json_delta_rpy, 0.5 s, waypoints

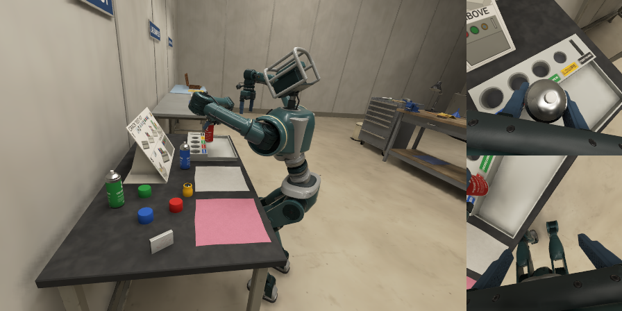R 334 -112 277, 0 0 -100, 0 -100 0, 110. L 495 56 173, 64 -5 -77, -8 -100 0, 51. Base. Camera -279 1066 541, 46 -80 -40, -85 -53 8

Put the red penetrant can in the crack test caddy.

{"right": {"position": {"x": -0.1, "y": 0.1, "z": 0.1}}, "left": {"position": {"x": -3.2, "y": -0.2, "z": -7.4}, "rotation": {"roll": 0.0, "pitch": 0.1, "yaw": -0.1}, "grip": 0.37}, "base": {"forward": -0.1, "left": 0.1, "turn_left": 0.0}}
